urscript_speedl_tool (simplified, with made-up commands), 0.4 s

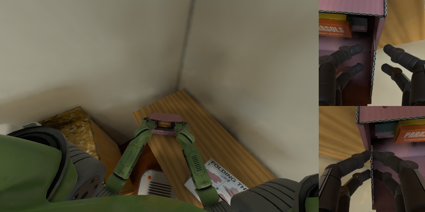R 157 723 365, 9 71 70, -99 -3 16, 0, tips 19 -7 146, 18 6 145, -18 7 146, -18 -6 146. L -67 723 391, 8 71 70, -100 3 8, 32, tips 19 26 147, 18 -22 146, -18 -23 147, -18 25 146. Base. Camera 852, 0 80 59, 100 0 0

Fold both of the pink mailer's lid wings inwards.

right: speedl(in_tool([0.000, 0.000, 0.000, 0.00, 0.00, 0.00]), a=5)
right: rq_move(255)
right: set_thumb([0.000, 0.000, 0.000])
right: set_index([0.000, 0.000, 0.000])
right: set_middle([0.000, -0.004, -0.001])
right: set_ring([0.000, 0.000, 0.000])
left: speedl(in_tool([0.002, -0.001, -0.019, 0.02, 0.00, 0.02]), a=5)
left: rq_move(191)
left: set_thumb([0.000, 0.000, 0.000])
left: set_index([0.000, 0.000, 0.000])
left: set_middle([0.000, 0.000, 0.000])
left: set_ring([0.000, 0.000, 0.000])
set_base([0.000, 0.000, 0.000])
